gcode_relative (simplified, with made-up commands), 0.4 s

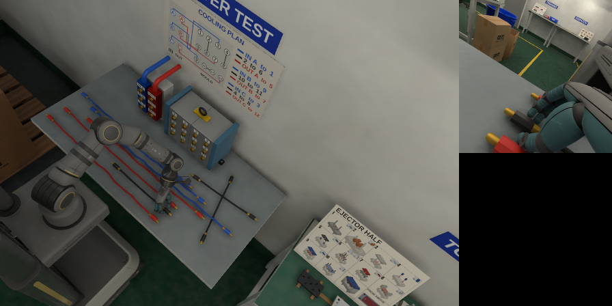R 348 -232 16, -7 -34 -94, -100 0 8, 23, tips 13 21 104, 18 56 105, 4 57 105. Base. Camera -60 -570 1392, 50 19 -84, 61 -77 19

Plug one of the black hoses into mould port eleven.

G91 G1 X0.1 Y0.5 Z0.9 A0.0 B0.0 C0.0 S20.9
M100 (thumb) 0.0 2.2 0.0
M100 (index) 0.1 -1.8 -0.1
M100 (middle) 0.0 -3.0 0.0
